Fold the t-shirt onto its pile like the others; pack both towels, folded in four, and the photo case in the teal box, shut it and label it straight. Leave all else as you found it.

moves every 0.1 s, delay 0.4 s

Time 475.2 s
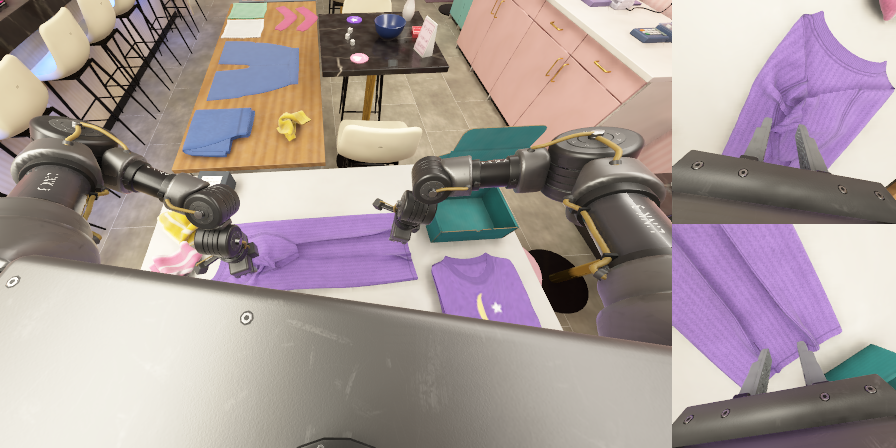C562 R547667329499598517528484595037e602571313 L436667303499600507468493594034e386574324 E508562

L500500500 B498500483
R500500499 B495500466
R502500499 L502499500 B493500450
L503499500 B491500440
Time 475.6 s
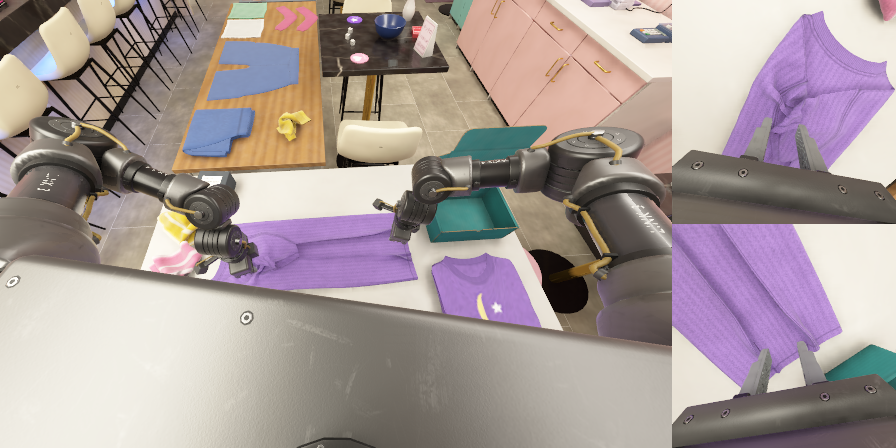C562 R547667329499598517528484595037e602571313 L436667303499600507468493594034e385574324 E508562

B491501435
B491501436
B492500444
B493500455
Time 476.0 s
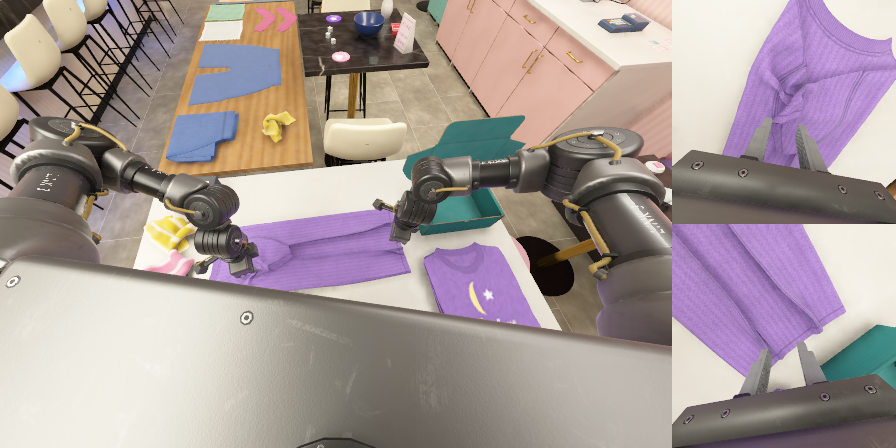C563 R548667329499599517528484595037e603571312 L436668303499600507468493594034e386574323 E508562

B495500470
R499500500 L499500500 B498500487
R498500500 L498500500
R498500501
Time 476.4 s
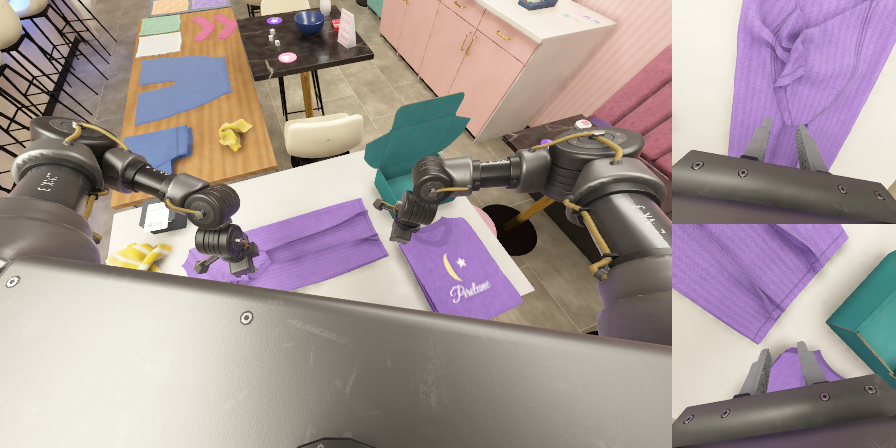C562 R547667329499598517528484595037e602571313 L436667303499600507468493594034e385574324 E508562

hold
hold
hold
hold
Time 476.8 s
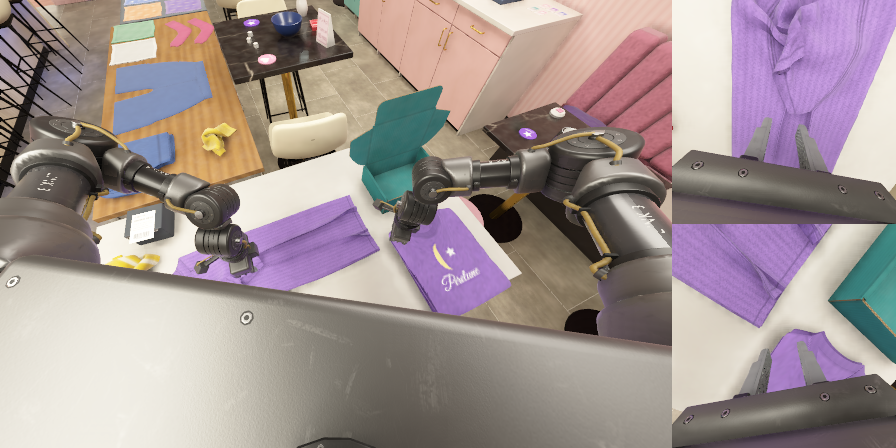C562 R547667329499598517528484595037e602571313 L436667303499600507468493594034e385574324 E508562

R500499500 L500499500
Re501501501 Le501501503
Re501503502 Le503503505
Re501505503 Le503504506
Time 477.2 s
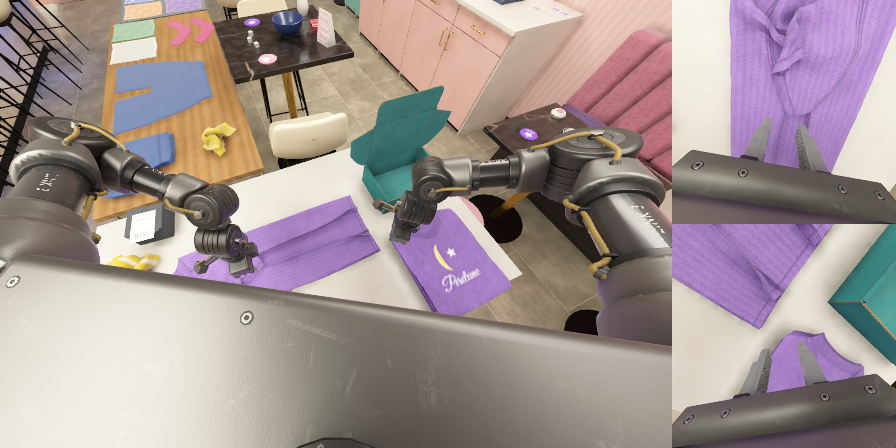C562 R547667329499598517528484595037e602571313 L436667303499600507468493594034e385574324 E508562

Re501504503 Le504503507
Re501505502 Le504503507
Re501505502 L500500500e504503506
R500500500e501504502 Le504503505
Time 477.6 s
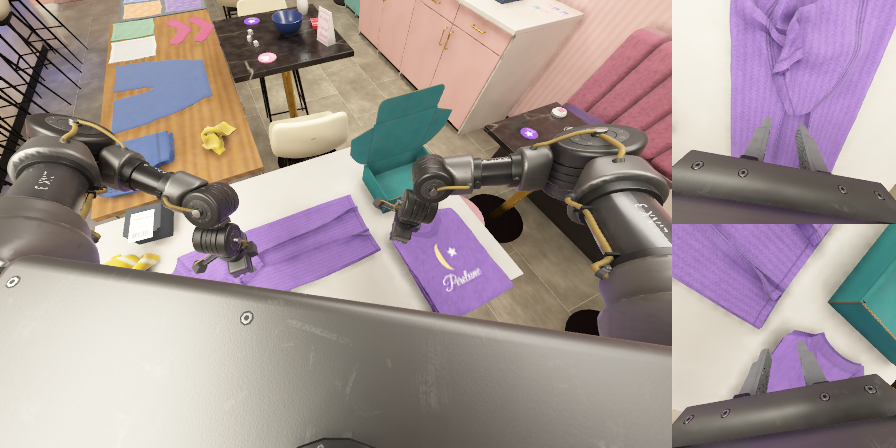C562 R547665329499598517528484595037e603569313 L436665303499600507468493594034e386572324 E508562

R500501500 L500501500
hold
hold
hold
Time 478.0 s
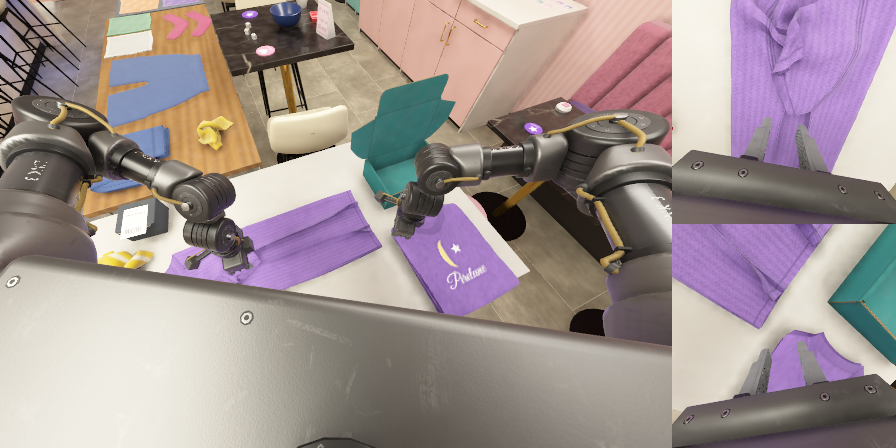C562 R547657329499598517528484595037e603564314 L436658303499600507468493594034e387566327 E508562

hold
R498501499498503500500 L510500513499493499503
R497501498496507501500 L519500526499485499500
R497502498495509501500 L525500533498481499500
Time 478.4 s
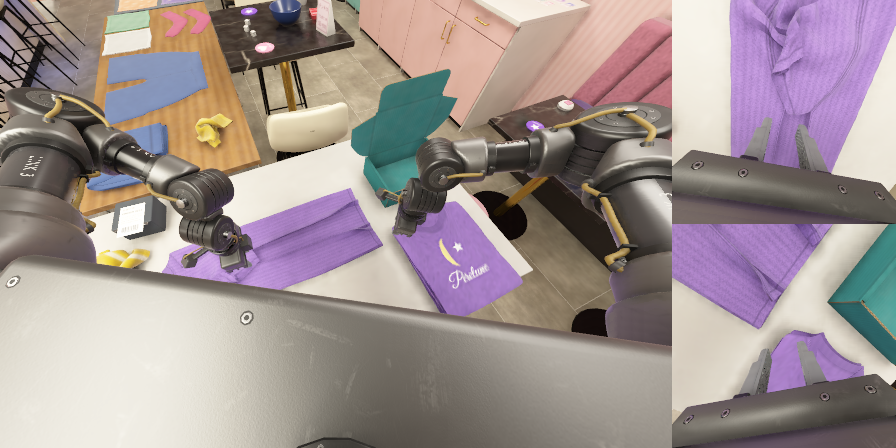C562 R547655329499598517528484595037e603562314 L436655303499600507468493594034e387564327 E508562

R498502498495510501500 L526501533498481499500
R496502497495510501500 L526500533498481499500
R495502497496509501503 L525500532499481499500
R495503498496509501500 L524501530499481499500e521496510
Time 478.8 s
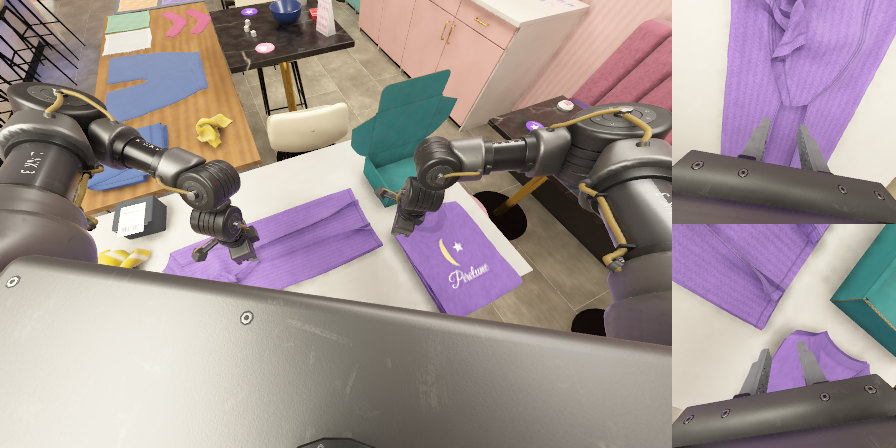C562 R547655329499599514534487593037e602562315 L441655310499600506456494590037e390563329 E508562

R496503498496510500500e493499503 L524502529499481499503e521496510
R496504498496510500500e491498504 L526501530499481499500
R496503498497510500500 L526501530499482499500
R495504497497510500500 L526502529499482500500
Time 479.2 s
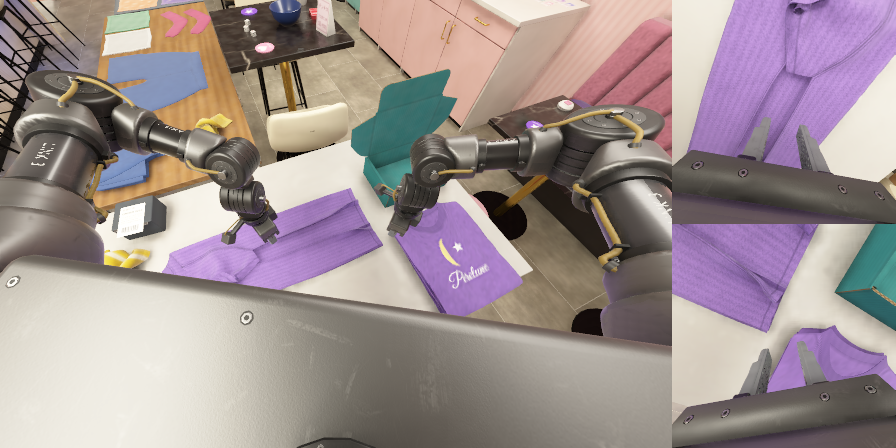C562 R545656328500600508546493589038e600563315 L451656323499600503434497575037e397561333 E508562

R495503497498510500500 L525502527499481500500
R495504498498510500500 L526502527500481500500
R495504499499510500500 L525502526500481500500
R495504498499510500500 L526502526500481500500
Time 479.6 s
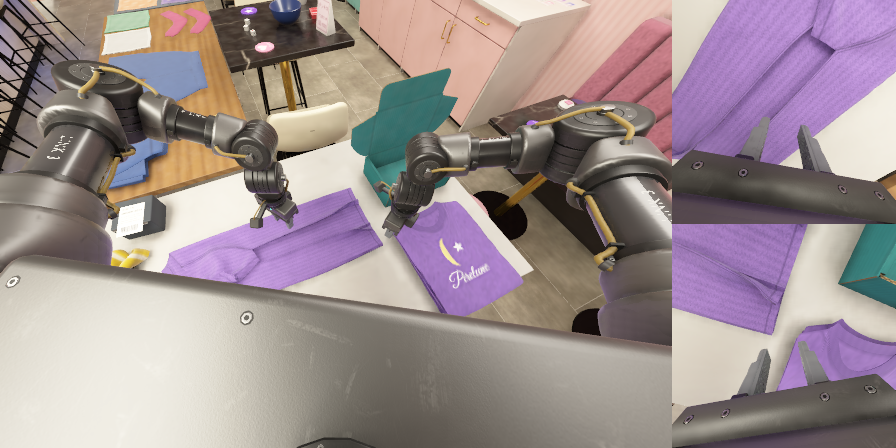C562 R543657327500600503558498582040e598563316 L461656334500600501417499555040e406559337 E508562

R495504498499511500500e494499502 L526503525500481500500
R495505498500511500500e493496503 L526503524501482500500
R494505499500510500500e492497503 L526504524501482499500
R493506498500510500500e493502502 L526505523501481499500
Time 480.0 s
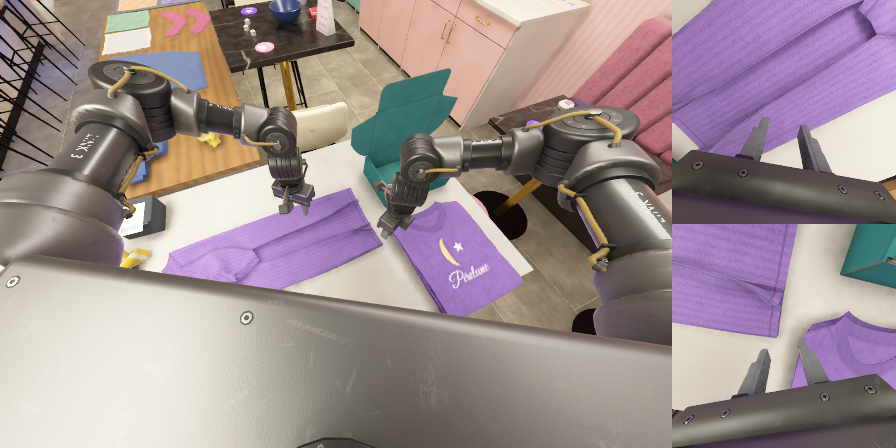C562 R541659326500600500569500573040e595565317 L472657345500600500405500531040e416561339 E508562

R493505498500511500500 L527506524501481500500
R494506498500511500500 L527508523500481500500
R494507498500511500500 L527509522500481500500
R494507498500511500500 L526510521501481500500
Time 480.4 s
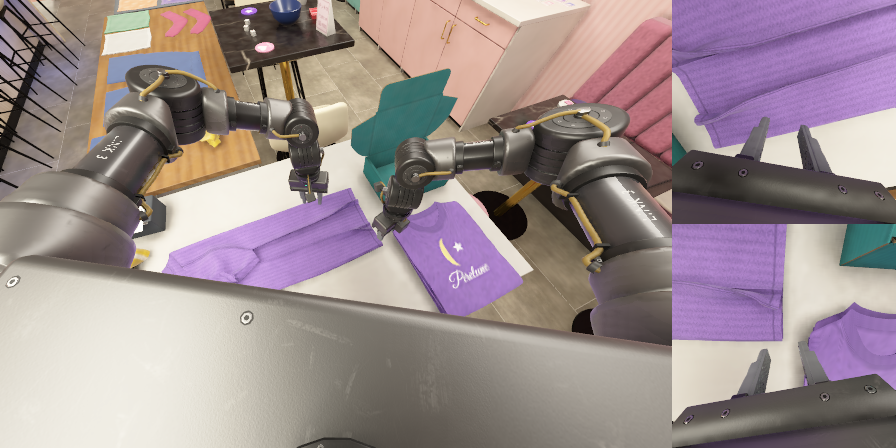C562 R539661325500600500579500562040e592565318 L482659355500600499400500506040e428563341 E508562

R492507498500512500500 L527510522501481500500
R492507498500512500500 L526510521501482500500
R492508498500511500500 L526511520501482500500
R494507499500509500500 L523510517500484500500
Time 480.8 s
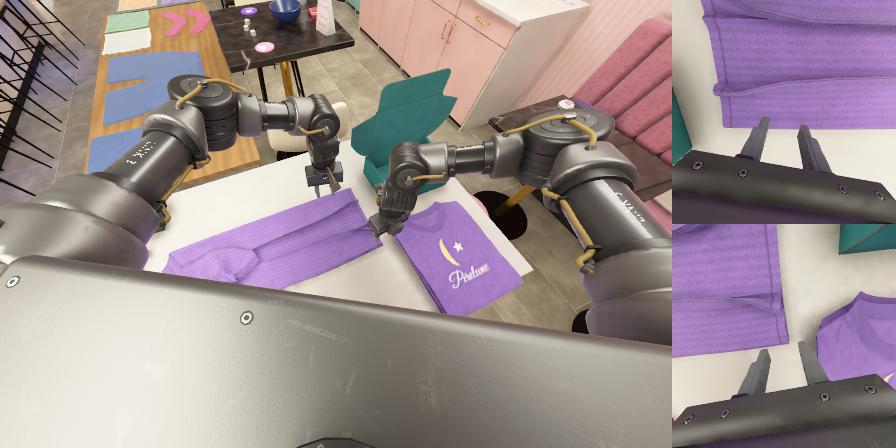C562 R536664325500600500587500549040e590567318 L493662364500600499402500479040e442567340 E508562

R495506499500508500500 L519510513500486500500
R495505498501508500500 L515509512500488501500e559512471
L511504509501492500500e545511475
R498501499500502500500
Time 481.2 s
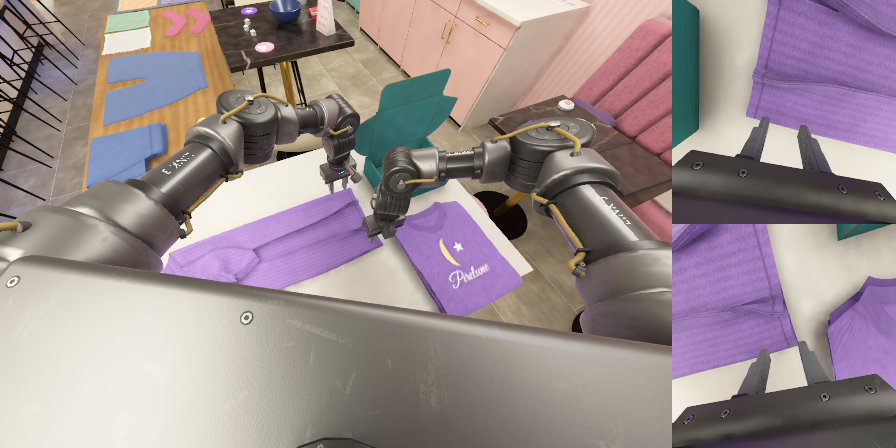C562 R533667324500600500594500534040e587571318 L503666372500600500411500455040e460571336 E508562

hold
L499501501
hold
hold
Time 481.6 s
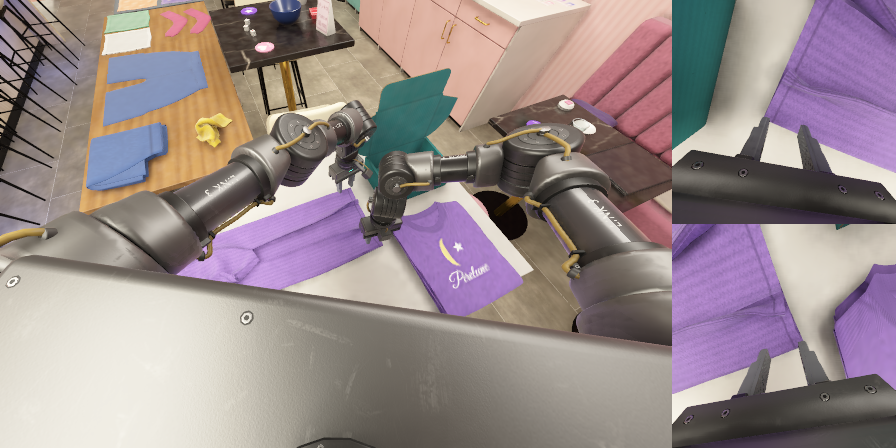C562 R531668324500600500597500526040e585573318 L509668376500600499418500443040e480576326 E508562

R501500500
hold
R500500500
hold
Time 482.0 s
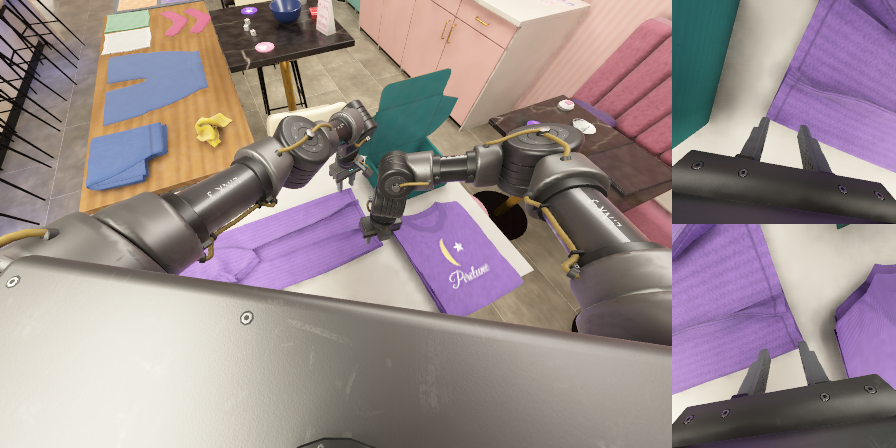C562 R532668323500600500597500526040e586573318 L509669376500600500418500443040e482576325 E508562

R500499500e502501501 L500499500e497500504
Re502503502 Le491501508
Re503504503 L500499500e486503512
Re503505503 Le483503513
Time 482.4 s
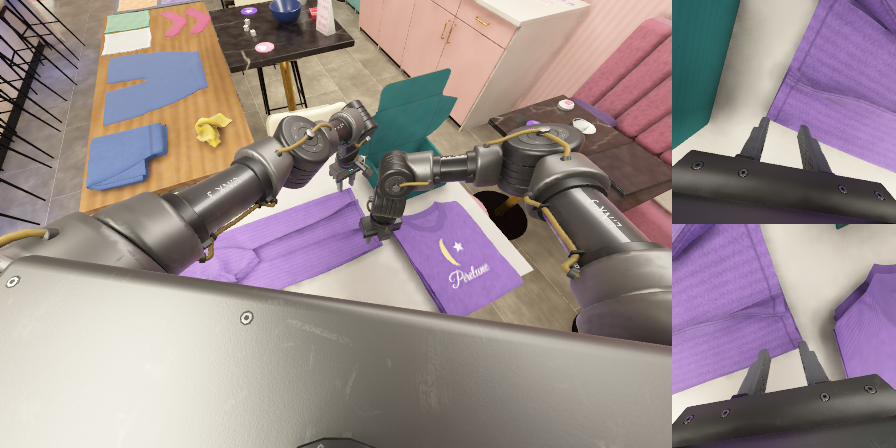C562 R532668324500600500597500526040e586573318 L509668376500600500418500443040e482576325 E508562

Re503505502 Le483504512
Re502505502 Le486504510
R500500499e502505502 L500500499e490505507
Re501504501 Le493504505
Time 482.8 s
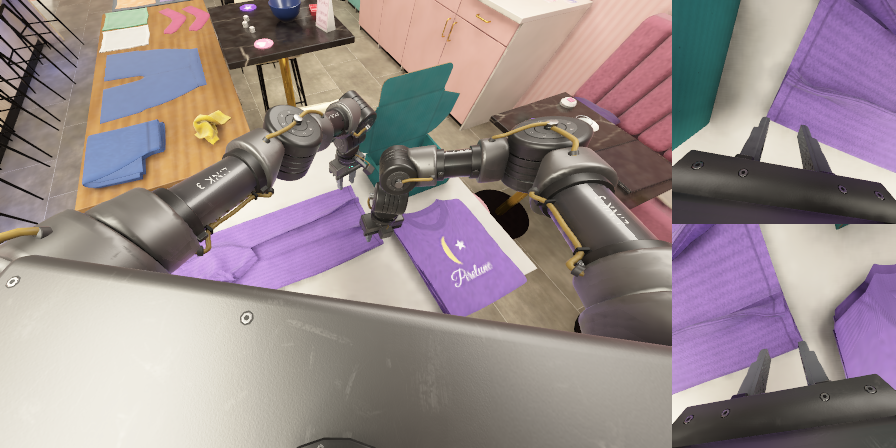C562 R531664324500600500597500526040e586569318 L509664376500600500418500443040e479572328 E508562

R500501500
L500500500
hold
hold
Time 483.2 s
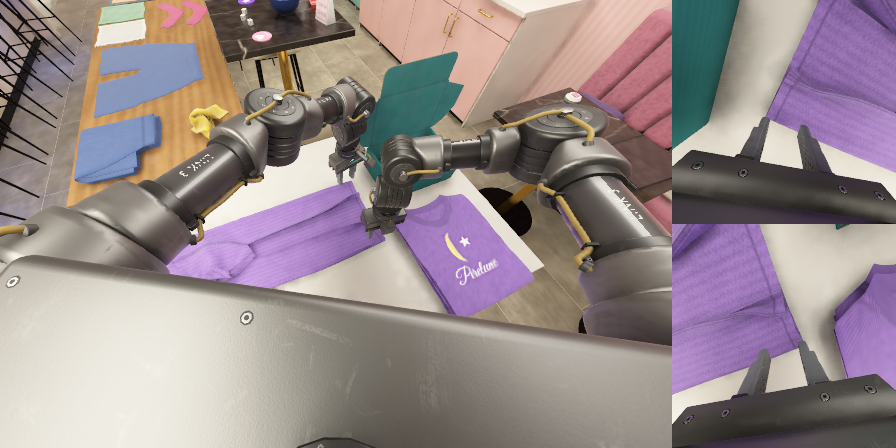C562 R532657324500600500597500526040e587565319 L509657376500600500418500443040e473567332 E508562

hold
R500506500e499498501 L501507498500501500500
R501513501500499500500e496496502 L502514496500502500500
R502515501e497500501 L502516496500503500500e503507497
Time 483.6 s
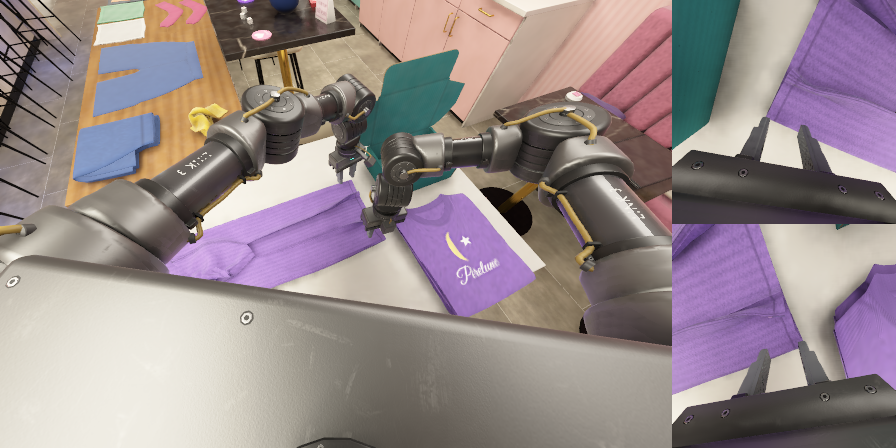C562 R532657324500600500597500526040e587565319 L509656376500600500418500443040e473567333 E508562

R502513502500499500500 L502513497
R501511500 L501510498
R500509500 L501509499
R499508499 L500508500
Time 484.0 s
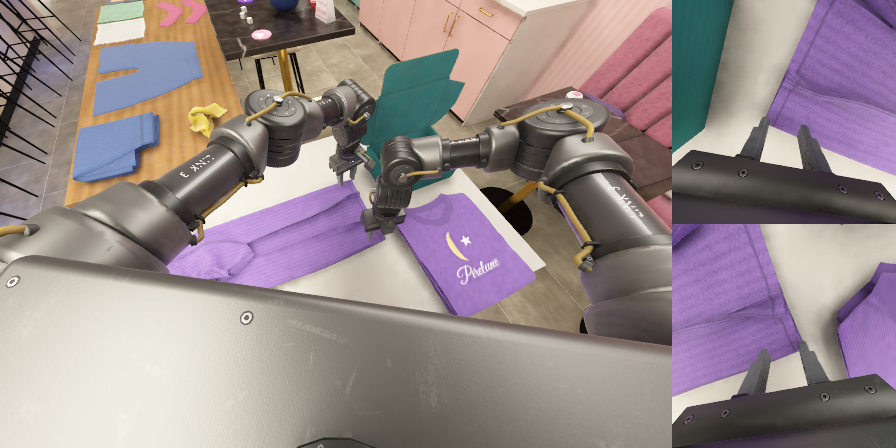C562 R532659324500600500596500527040e586564320 L510660375500600500417500444040e473568332 E508562

R499507500 L500507500
R500505500 L500505500
R500503500
L500503500
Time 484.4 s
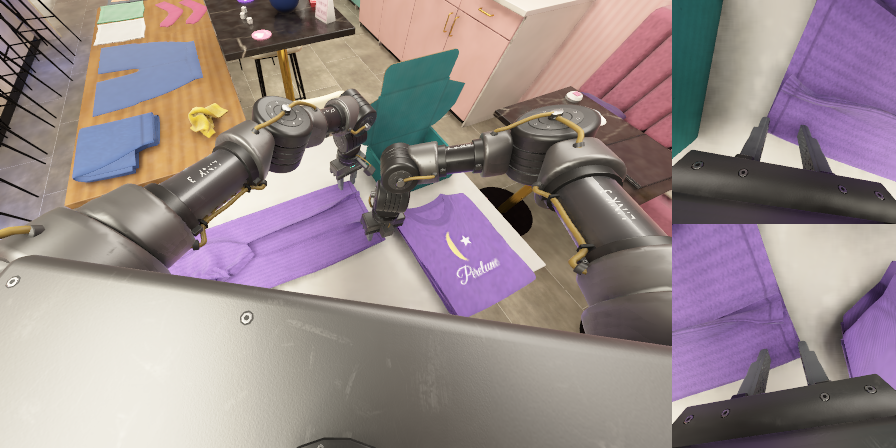C562 R532664324500600500596500527040e586566319 L510664375500600500416500445040e475571331 E508562

hold
hold
hold
hold
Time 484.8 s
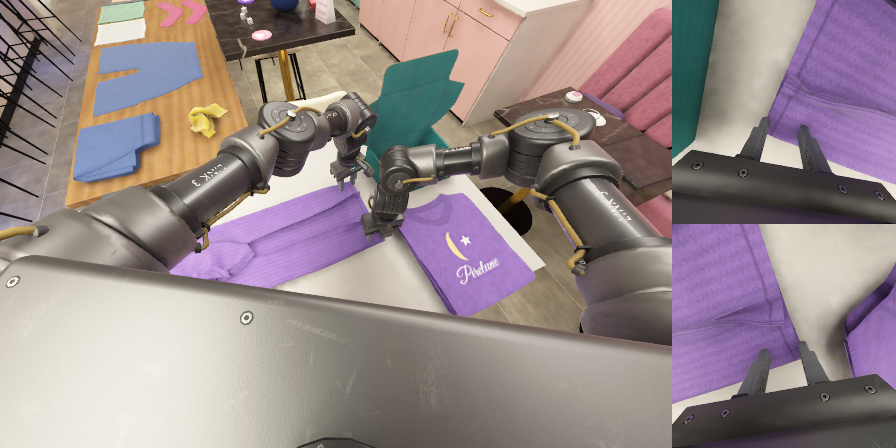C562 R532665325500600500596500527040e585568320 L510665375500600500416500445040e477572330 E508562

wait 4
R499503500500500500493 L498503499500500500492
R498503500500500500490 L497503498500500500490
R497503499 L496503498
R497503499500500500492 L496503498499500500490
R496503499
R497503499500500500495 L497503498500500501490
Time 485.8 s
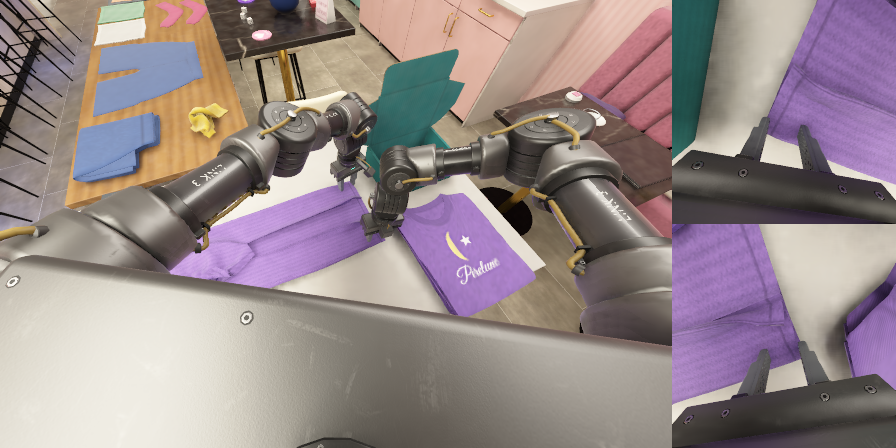C562 R532665325500600500596500527040e585568320 L510665375500600500416500445040e476572330 E508562

R497503499 L496503497
R497503499499500501494 L496503498499500500497
R496503499 L496503498499500500500
R497503499500500500493 L496503498499500500493
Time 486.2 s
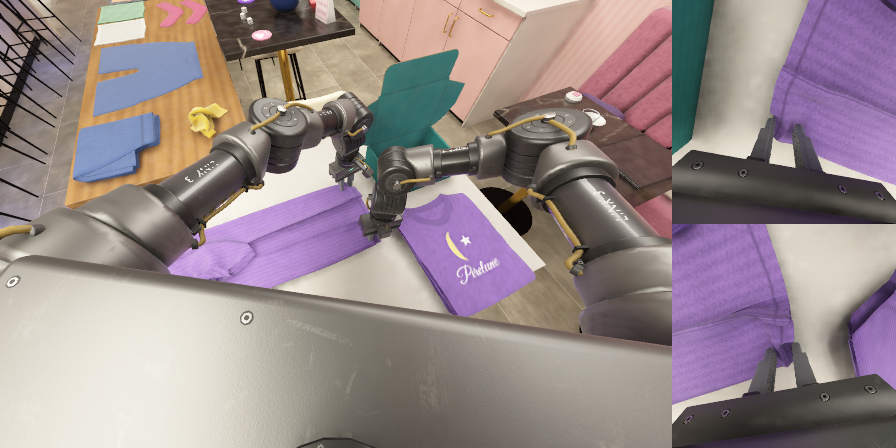C562 R531665324500600500596499527023e584568320 L509665375501600500416501445025e473572332 E508562

R496503499500500500493 L495503497500500500493
R495503498 L494503497
R495503499
R497503499 L497503499
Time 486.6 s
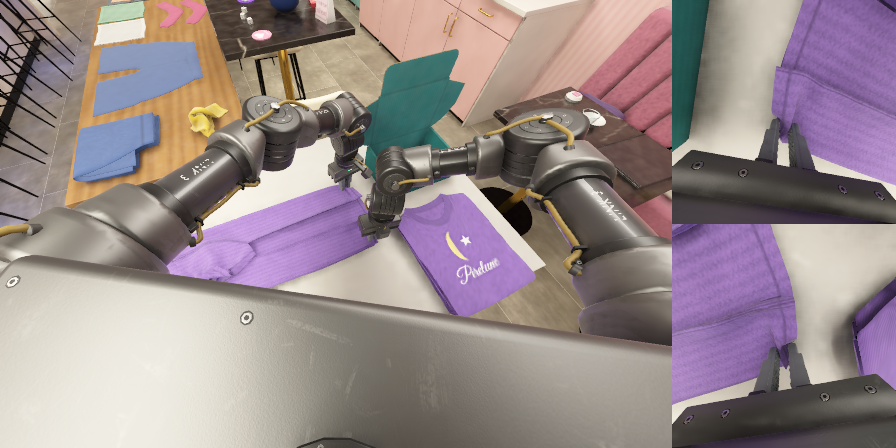C562 R530665324500600500596500527014e583568320 L508665374500600500416500445014e470571333 E508562

L498503499
hold
hold
hold
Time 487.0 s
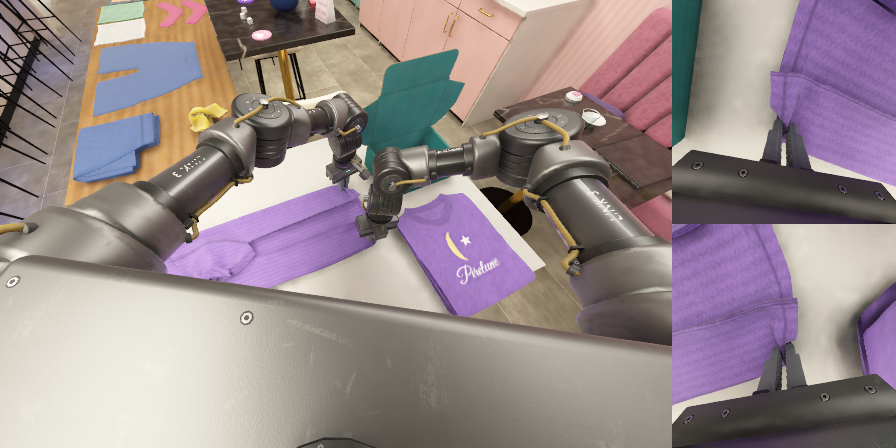C562 R528665323500600500596500527008e582568320 L507665373501600501416501445007e466571335 E508562

hold
R497496498 L497496499
R494488497 L494488498499501501500
R491482497500499500500 L492481497
R490478496 L490478496
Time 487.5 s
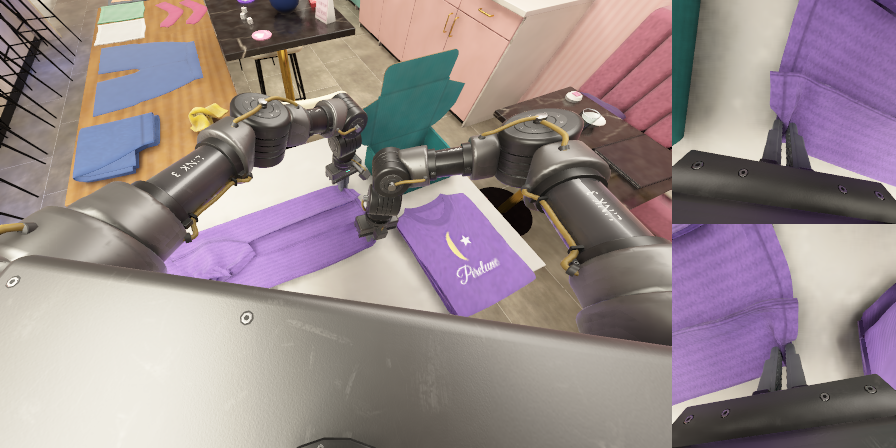C562 R528665323500600500596500527008e582568320 L507665373501600501416501445007e465571335 E508562

R487474494e486472506 L488474495500501500500e475475510
R485472493e483467507 L485472493e473469510
R483471493500499500500e482471505 L482471492500501500500e471467509
R481472492e483477503 L481472491e472470507
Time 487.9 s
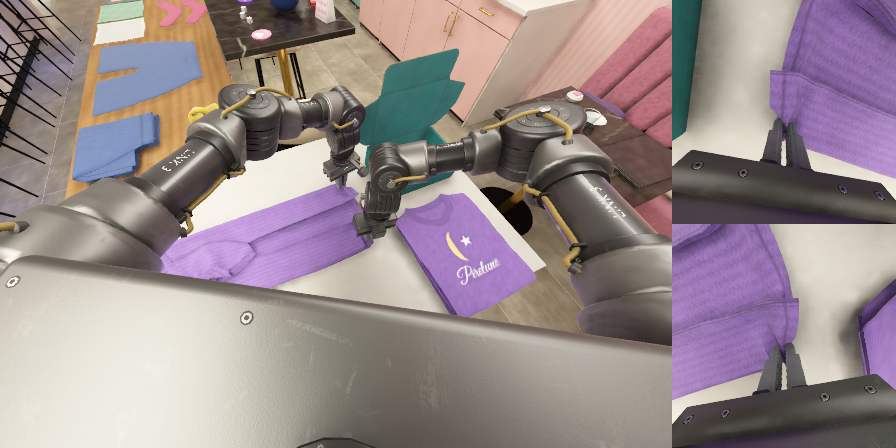C562 R525660322500600500596500528008e581566320 L504660371500600500416500446007e462568336 E508562

R480472491e478470503 L479472491499501500500e472471505
R478473490e476468501 L478472490499501500500e473470504
R477473490499499500500 L477473489e471471502
R476473490 L476474489500501500500e471475500
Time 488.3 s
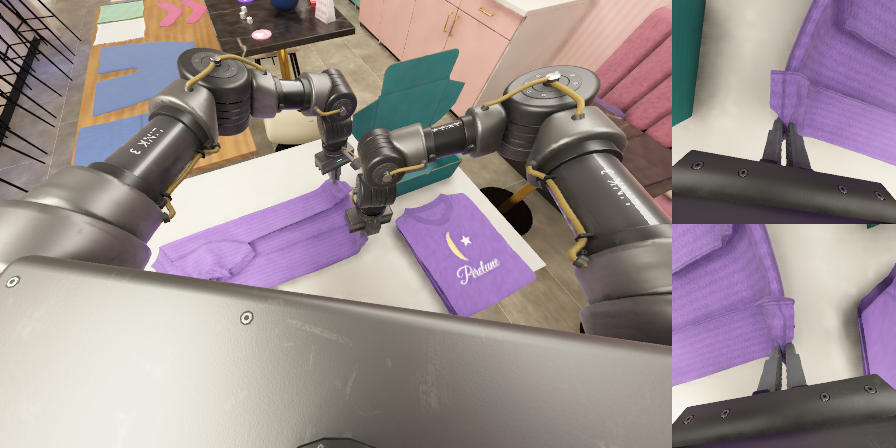C562 R519649319500600500596500529008e575555323 L498649369500600501415500447007e451558340 E508562

R475474489500499500500e475478498 L474475489e469478498
R473476488e471471495 L474475489500501500500e471474497
R471477488500499502500e474473495 L472476488500501500500e470472494
R471477487499499504500 L471477487500502499500e467475493
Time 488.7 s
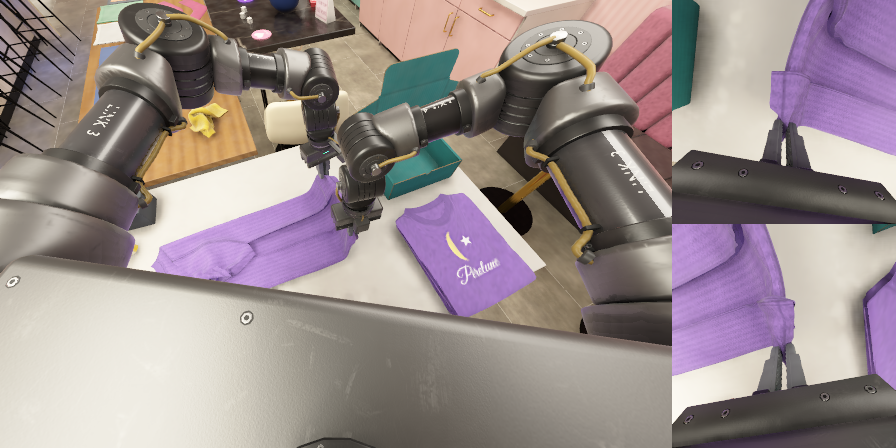C562 R510638316500600500595500530008e566544323 L490638365500600500415500448007e440546342 E508562

R470478487499500505500 L470478486
R470479487499500505500 L470479486500501499500
R468480487500499505500 L469480486500501499500
R467481486500499506500 L467481486500501498500
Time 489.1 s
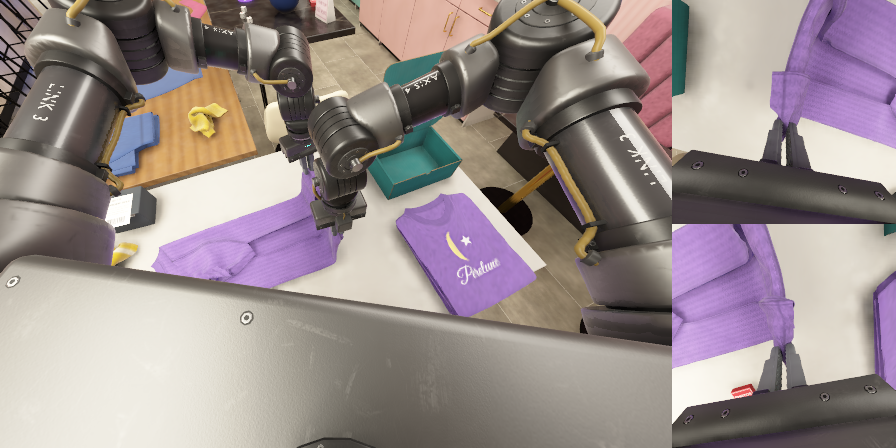C562 R500628311498600500595502531008e556533322 L479628361500600501414501449007e428535341 E508562

R466482485500499506500 L466483486
R466483485499500506500 L466483485500501499500
R466485485499499505500 L467485485500501499500
R465486485499499505500 L466485485501501499500
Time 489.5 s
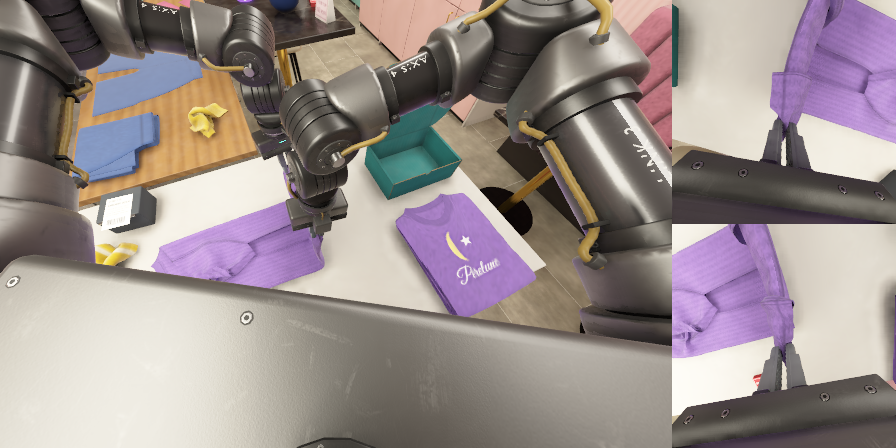C562 R487620306491600499594508532008e549529320 L466620355502600501413503451007e412528337 E508562

R465487485500499506500 L465487484501501499500e462493477
R467489485500500505500 L467489485500501499500e465494477
R478493490500500504500 L478493490500501499500e478497484
hold
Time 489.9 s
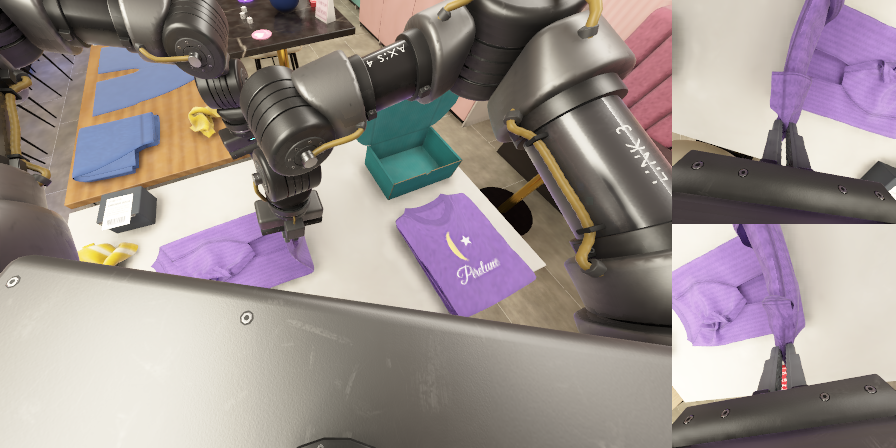C562 R473613300484599498593516533008e541527318 L452613349504600502413505452007e397525330 E508562

R500499501
hold
hold
hold
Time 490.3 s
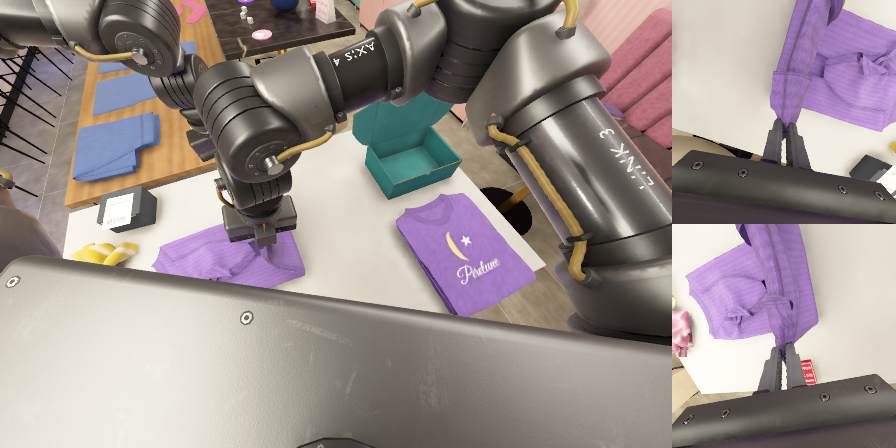C562 R463609295479598498592521533008e534526316 L442609345506600503412507453007e384523322 E508562

hold
R499500499 L499500499
hold
hold
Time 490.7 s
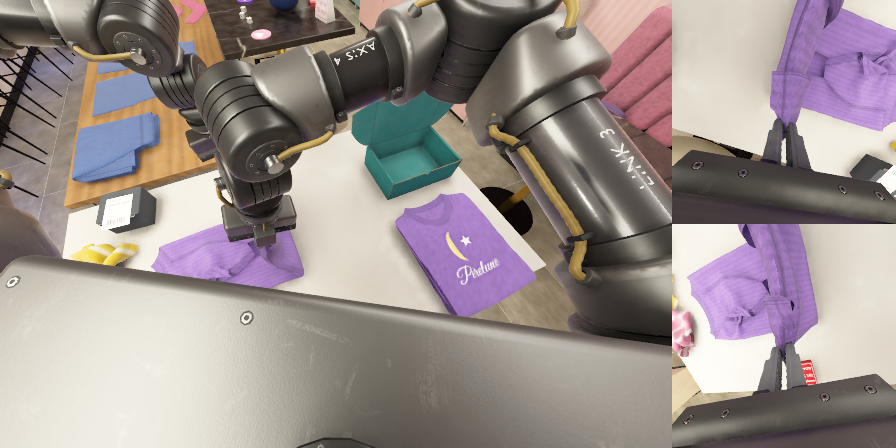C562 R462609295478598498592521533008e533526315 L441609345506600503412506453007e383523322 E508562

hold
hold
hold
R501500500
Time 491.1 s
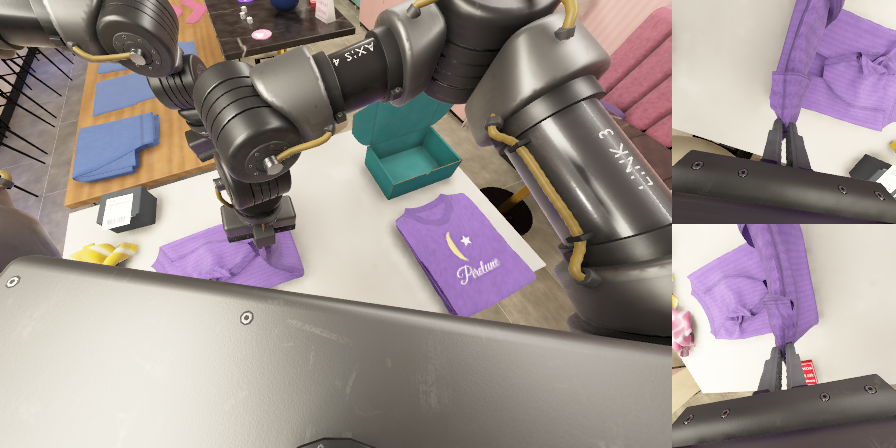C562 R462609295478598498592521533008e533526315 L441609344506600503412506453007e383523322 E508562

B500500501
L501499501 B500500502
R501500500 B500500503
R501500500500501500500 L502500501 B500500505
R502500501 L503500501500501500500 B500500506
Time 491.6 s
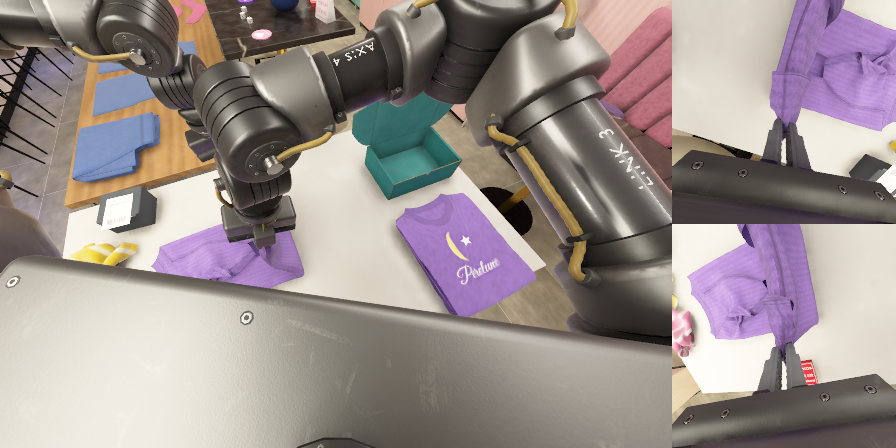C562 R462609295478598498592521533008e533526315 L441609345506600503412507453007e383523322 E508562

R502499501500501500500 L504500501 B500500507
R503499501500501500500 L505500502500501500500 B500500509
R504500501500501500500 L507500502500502500500 B500500510
R505500502500502500500 L508499503 B500500511
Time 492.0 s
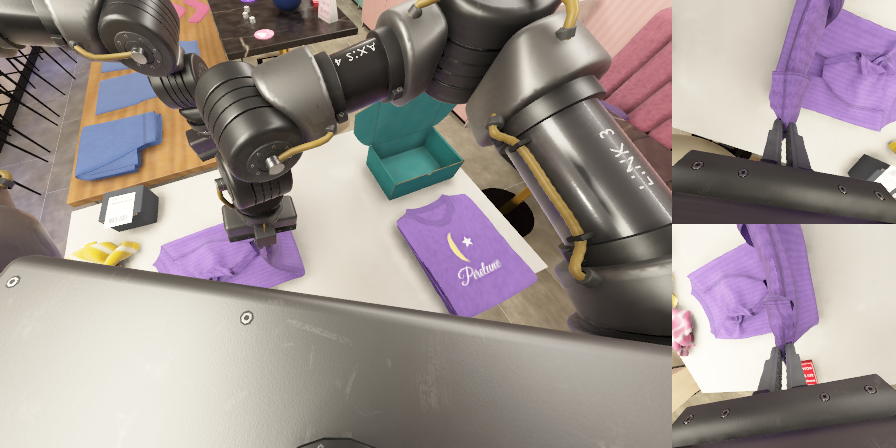C562 R462609295478598498592521532008e534526315 L442609345506600503412506453007e383523322 E508562

R506500502500502500500 L509499504500502500500 B500500512
R507500502500502500500 L510500505500502500500 B500500513
R507500503500502500500 L512500505500503500500 B500500514
R507500503500503500500 L513500504500503500500 B500500515
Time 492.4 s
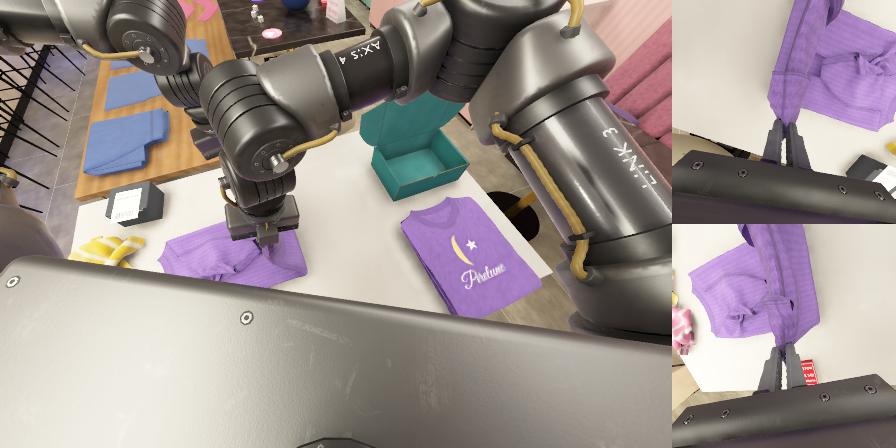C562 R464609296478598499593521531008e535526316 L444609346506600502411506455007e385523324 E508562

R508500503500503500500 L514499505500503500500 B500500517
R509500503500503500500 L514499505500503500500 B500500517
R509499503500504500500 L515500505500504500500 B500500518
R510499504500504500500 L517500505500504500500 B500500519
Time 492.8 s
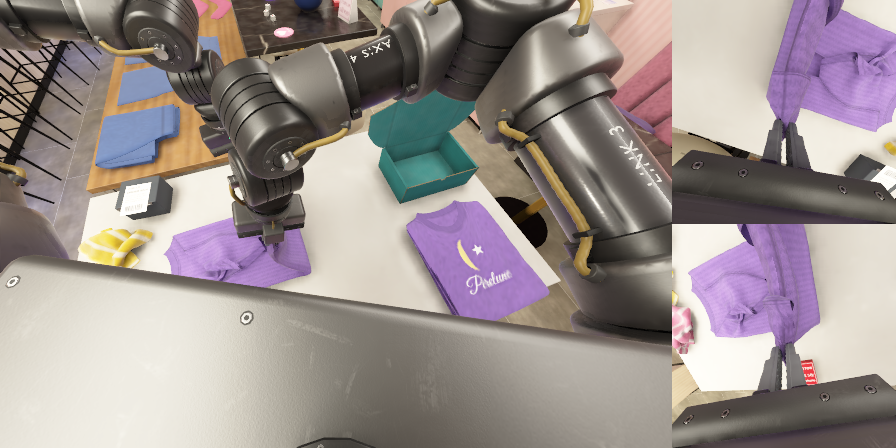C562 R466609297478598499594521528008e537526316 L448609348506600502409506458007e390523326 E508562

R511500504500504500500 L518500506500504500500 B500500520
R511500504500504500500 L518499506501504500500 B500500521
R512500503500504500500 L519500506501504500500 B500500521
R512500503500504500500 L520500505500504499500 B500500522
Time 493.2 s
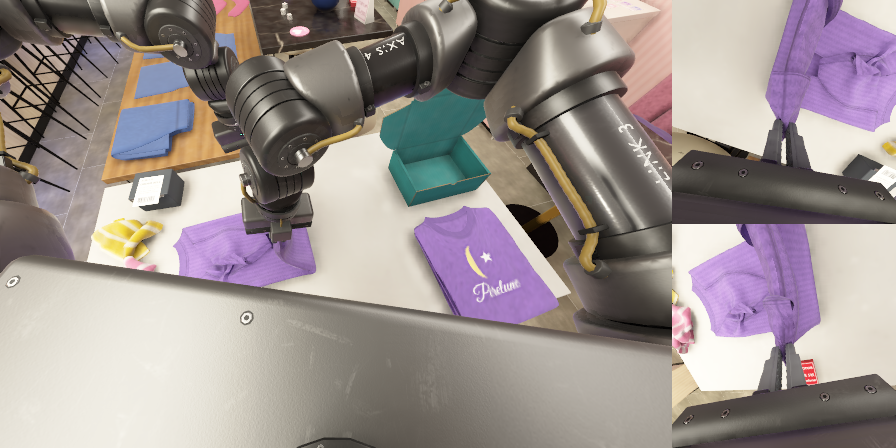C562 R470609298478598500595521523008e541526317 L454609350506600502408506462007e395522329 E508562

R513500503500505500500 L521500505500505499500e519496506 B500500523
R513500504500505500500 L522499505500505500500 B500500523
R513500503500505500500 L522499505500505500500 B500500523
R514500503500505500500e514496502 L524500505500505500500 B500500524
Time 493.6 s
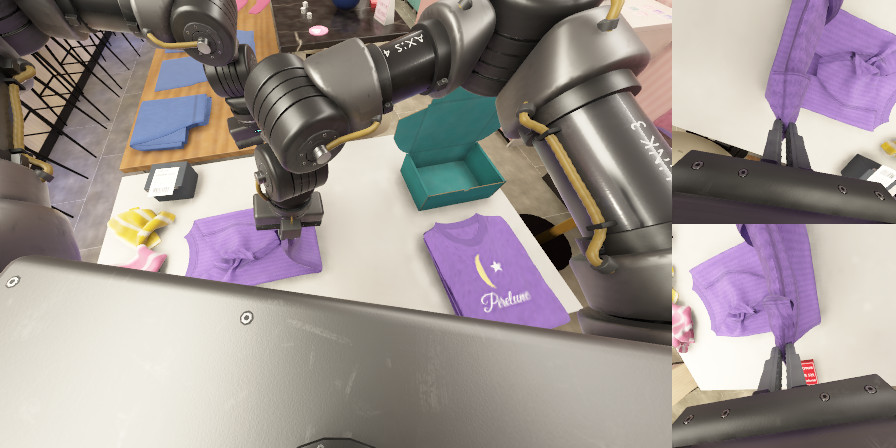C562 R474609300478598502596521518008e545526318 L462609352506600502406506467007e402522332 E508562

R515500503500505500500 L524500505500505500500 B500500525
R515500503500505500500 L524500504500505500500 B500500525
R515499502500505500500 L524500504500505500500 B500500525
R515499502500505500500 L525500503501505500500 B500500525
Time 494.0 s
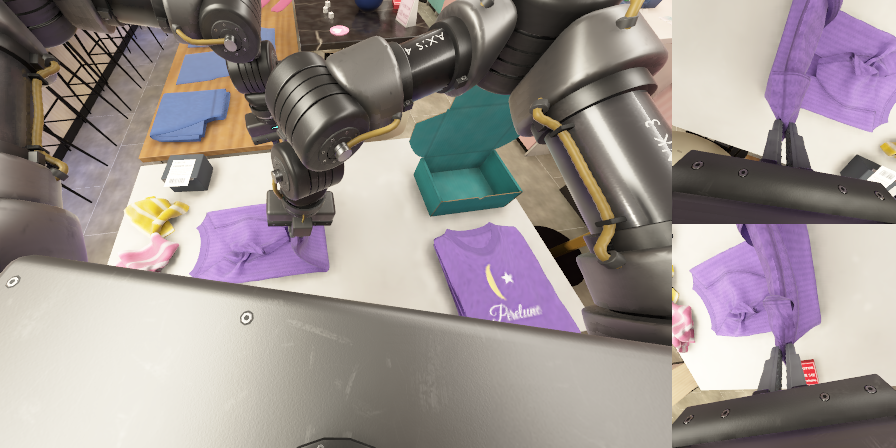C562 R480609301478598503597521511008e550526319 L470609354506600501404506474007e411521335 E508562

R515500502500505500500 L526499503501505500500 B500500525
R516500502500505500500 L526499502500505500500 B500500524
R516500501500505500500 L525499502500506500500 B500500524
R516500501500505500500 L525500502500506499500 B500500524
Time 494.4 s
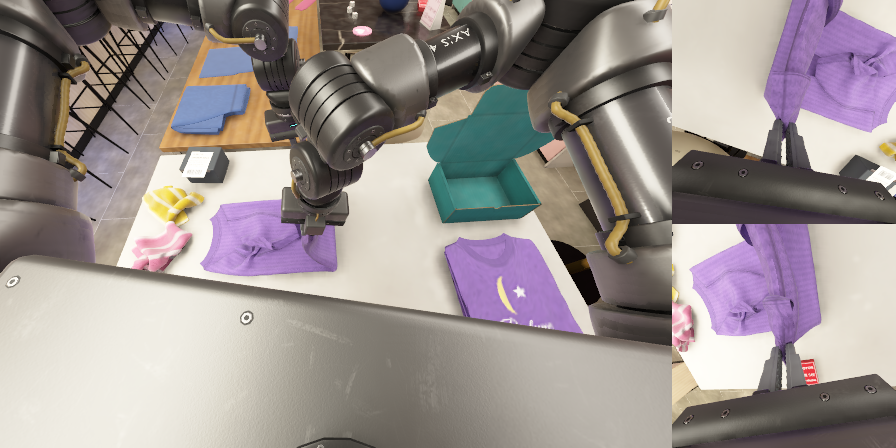C562 R486609302479598505598521505008e555525319 L480609356506600500402506481007e420521337 E508562

R515500501500506500500 L525500501500505499500 B500500525
R514500500500506500500 L524500500500505500500 B500500524
R514500500500505500500 L524500500500505500500 B500500524
R515499500500505500500 L525500500500505500500 B500500523
